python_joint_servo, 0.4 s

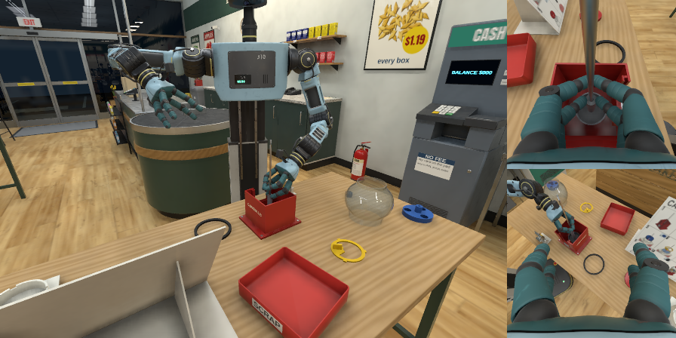R joints 55 98 -58 124 125 -48 43, 430 -260 390, 36 63 -68, 87 -50 0, 112, tips 19 -66 131, 19 66 131, -19 66 131, -19 -66 131. L joints 7 21 -33 95 -122 48 -139, 455 -1 123, 31 -73 -60, -92 -39 0, 0, tips 19 6 128, 19 -5 127, -19 -14 130, -19 13 130. Torso joints 805. Base. Camera 1190 -167 519, -91 14 -38, 16 99 -1
right.servo_j([0.966, 1.718, -1.013, 2.167, 2.182, -0.842, 0.751])
right.gripper.move(0.112)
right.move_thumb(0.019, -0.066, 0.131)
right.move_index(0.019, 0.066, 0.131)
right.move_middle(-0.019, 0.066, 0.131)
right.move_ring(-0.019, -0.066, 0.131)
left.servo_j([0.115, 0.359, -0.579, 1.661, -2.132, 0.837, -2.429])
left.gripper.move(0.000)
left.move_thumb(0.019, 0.006, 0.128)
left.move_index(0.019, -0.005, 0.127)
left.move_middle(-0.019, -0.014, 0.130)
left.move_ring(-0.019, 0.013, 0.130)
torso.move(0.805)
base.move(0.000, 0.000, 0.000)

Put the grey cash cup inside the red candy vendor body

right.servo_j([0.966, 1.719, -1.012, 2.167, 2.182, -0.843, 0.751])
left.servo_j([0.114, 0.359, -0.578, 1.661, -2.132, 0.838, -2.428])
left.gripper.move(0.033)
left.move_thumb(0.019, 0.024, 0.131)
left.move_index(0.019, -0.025, 0.131)
left.move_middle(-0.019, -0.027, 0.131)
left.move_ring(-0.019, 0.026, 0.131)
